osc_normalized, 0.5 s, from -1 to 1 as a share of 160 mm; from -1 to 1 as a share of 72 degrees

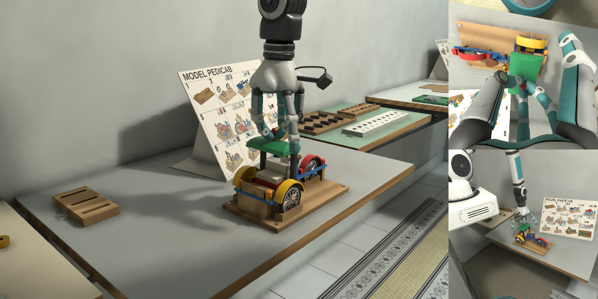R 437 182 170, 3 2 -100, 42 91 3, 4, tips 0 -10 144, 89 -29 145, 6 8 145, -5 8 145, -89 -29 145. Base. Camera -219 581 388, 87 -38 -31, -40 -91 0

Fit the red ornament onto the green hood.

[0.004, 0.007, 0.028, 0.000, 0.002, 0.000, 0.88, 0.000, -0.081, 0.040, 0.000, 0.000, 0.000, 0.050, 0.069, 0.035, -0.048, 0.069, 0.035, -0.007, -0.004, -0.004, 0.002, -0.001, -0.001]
